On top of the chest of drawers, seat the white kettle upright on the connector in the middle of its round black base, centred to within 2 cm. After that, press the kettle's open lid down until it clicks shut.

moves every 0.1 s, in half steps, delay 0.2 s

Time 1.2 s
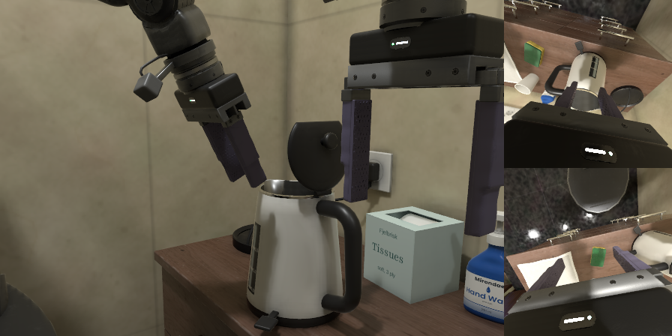C510 R536526336500600500445500584110e470443286 L502532395540589522447503584048e394446391

L570542445511500477500
L574544460511500479500
L574542474508500483500
L562534487506500487500
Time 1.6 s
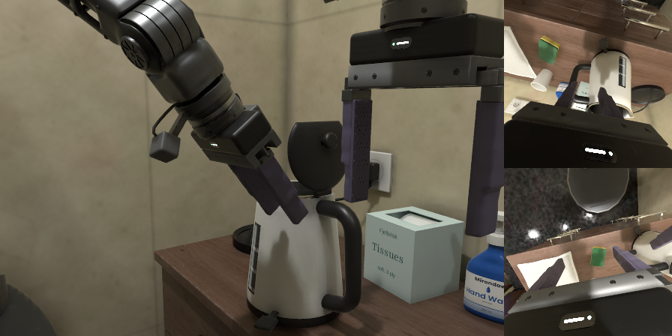C510 R536526336500600500445500584110e470443285 L516540381554579530447504585048e408444384

L545522496503500490500
L524510501
L508502503501500496500
hold
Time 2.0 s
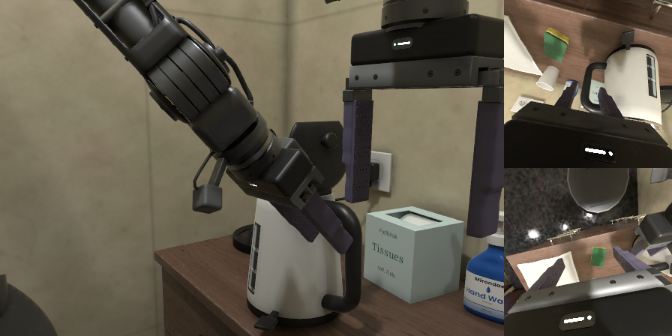C510 R536526336500600500445500584110e470443285 L528547378560573533448505585048e423445376

hold
hold
hold
hold
L496496501
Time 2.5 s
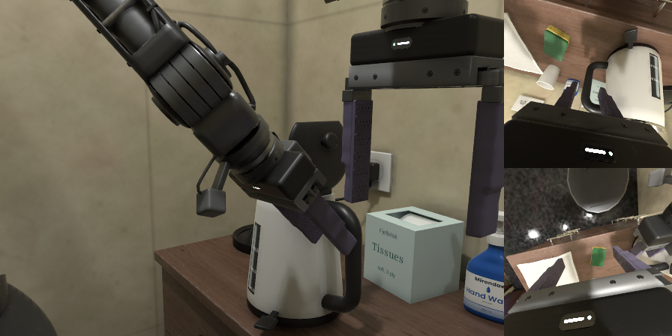C510 R536526336500600500445500584110e470443285 L529547378561572533448505585048e424445375

hold
hold
hold
L507510505
L519524509e529508482
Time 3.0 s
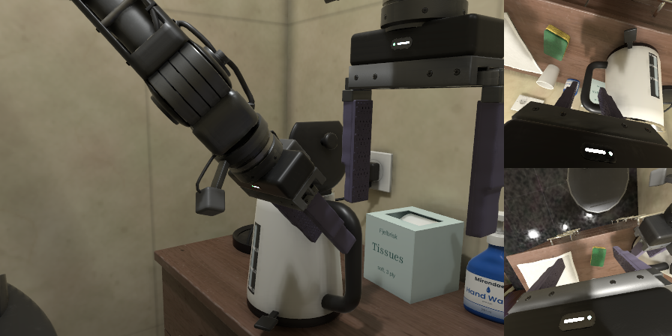C510 R536526336500600500445500584110e470443286 L529547378561572533448505585048e424445376

L528536514
L536542519
L535544521
L532538519500500500486
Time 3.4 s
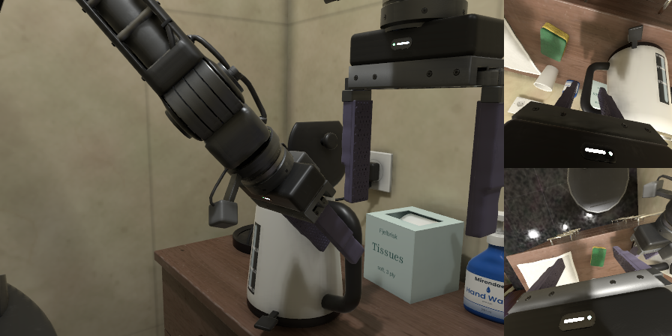C510 R536526336500600500445500584110e470443285 L533552380561572533448505585048e430447373

L524530516
L519522511
L509512505
L502502502
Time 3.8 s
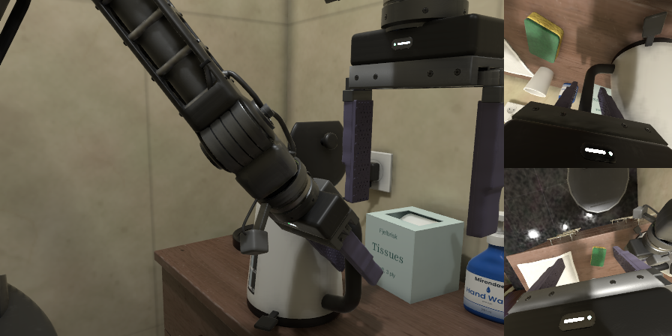C510 R536526336500600500445500584110e470443285 L540561384561572533448505585048e440451370

hold
L498498500500500500466
hold
hold
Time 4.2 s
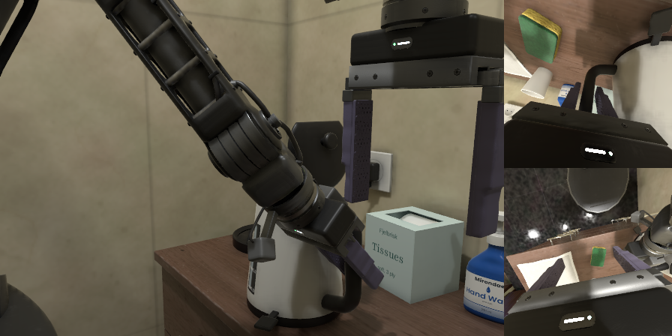C510 R536526336500600500445500584110e470443285 L542563385561572533448505585034e442452370

hold
hold
hold
L498488500
L498476500
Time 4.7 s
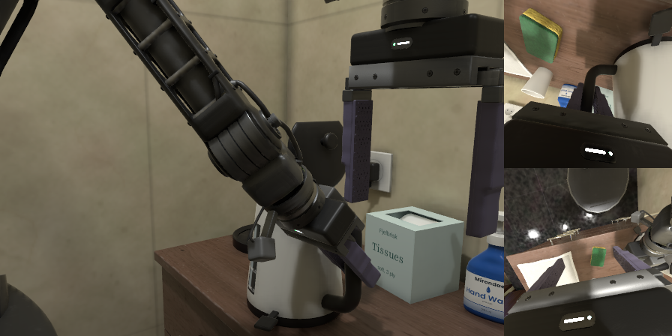C510 R536526336500600500445500584110e470443285 L542563385561572533448506585023e442452370

L498460502
L496452501
L496452499
L496464499
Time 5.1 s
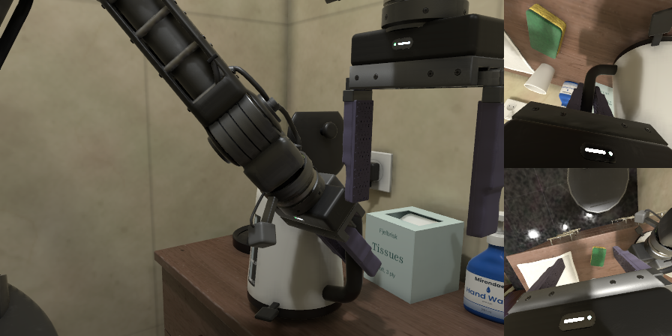C510 R536526336500600500445500584110e470443285 L542559385561572532448507585023e439451372

L496480499
hold
L496496499506500503500
L496496499508500503500
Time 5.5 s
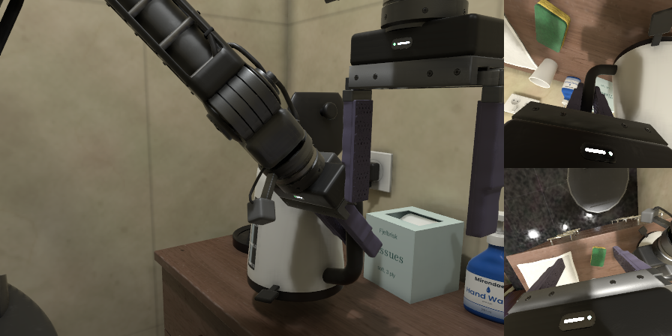C510 R536526336500600500445500584110e470443285 L542552385562572532448507585023e435449374

L496496499
L496496501508500503500
hold
L496496499505500505500
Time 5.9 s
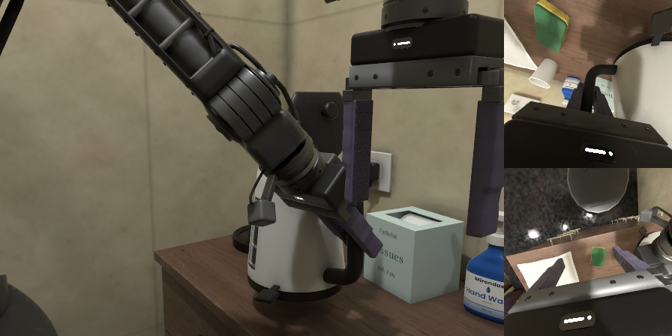C510 R536526336500600500445500584110e470443285 L542552385562572532448506585023e436449373

hold
hold
L496494501
hold
